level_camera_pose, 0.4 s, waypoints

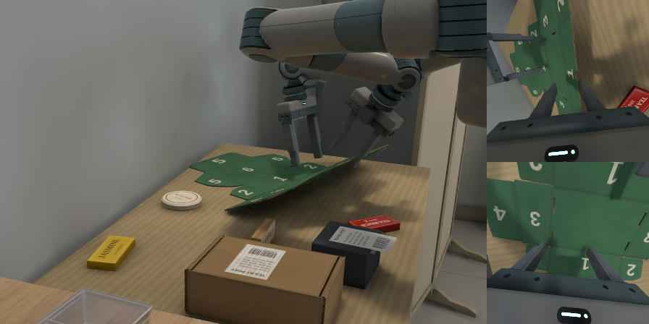R 193 514 1647, 22 96 -18, -64 0 -77, 100. L 265 447 1468, -39 86 32, 66 50 -55, 56. Base. Camera 573, 1 31 95, 100 -3 0
R548629662522596482436500423100 L566612617461586532566550445056 B500500500

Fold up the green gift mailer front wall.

R559637651524595481436500423100 L571633612461587532566550445056
